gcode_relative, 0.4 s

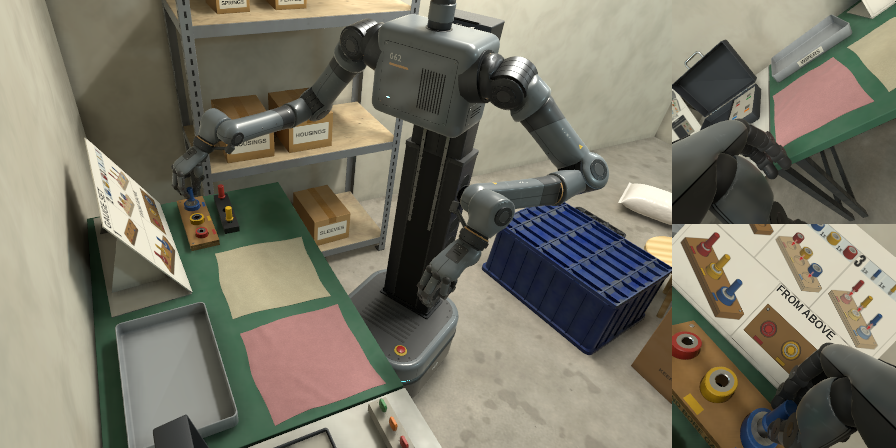R 531 -481 74, 6 0 -100, 97 -23 6, 8, tips 16 34 124, 25 60 125, 6 57 124, -14 43 56. L 449 310 130, 1 0 -100, -98 21 -1, 56, tips 17 -11 124, 27 -82 125, 6 -83 125, -13 -40 67. Base. Camera 1216 589 915, -63 -47 -62, -63 77 5

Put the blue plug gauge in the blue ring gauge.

T1 G91 G1 X0.0 Y0.0 Z-8.8 A0.0 B0.0 C0.0 S0.0
T2 G91 G1 X0.0 Y0.0 Z0.0 A0.0 B0.0 C0.0 S55.7
